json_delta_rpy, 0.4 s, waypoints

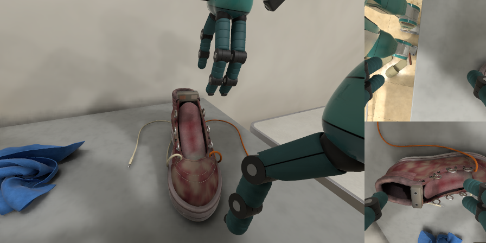R 479 -128 994, 18 9 -98, -98 6 -18, 89, tips 0 -54 145, 12 52 147, -12 53 147. L 205 -93 927, -8 26 -96, 98 22 -2, 100, tips 0 59 146, 12 -58 147, -12 -57 147. Base. Head -12 30. Camera 197 -18 1060, 85 -18 -49, -21 -98 0

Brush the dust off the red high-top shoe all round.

{"right": {"position": {"x": -2.2, "y": -3.5, "z": 0.1}, "rotation": {"roll": 0.0, "pitch": 0.3, "yaw": 0.0}, "grip": 0.72, "thumb": {"thumb_x": 0.0, "thumb_y": -0.2, "thumb_z": -0.3}, "index": {"index_x": 0.0, "index_y": 0.0, "index_z": -0.1}, "middle": {"middle_x": 0.0, "middle_y": 0.1, "middle_z": -0.1}}, "left": {"position": {"x": -0.7, "y": -1.5, "z": -0.2}, "rotation": {"roll": 0.2, "pitch": 0.0, "yaw": 0.0}, "grip": 0.80, "thumb": {"thumb_x": 0.0, "thumb_y": 0.2, "thumb_z": 0.0}, "index": {"index_x": 0.0, "index_y": 0.0, "index_z": -0.2}, "middle": {"middle_x": 0.0, "middle_y": -0.4, "middle_z": -0.1}}, "base": {"forward": -0.2, "left": -0.1, "turn_left": 0.0}, "head": {"pan": 0.1, "tilt": -0.2}}
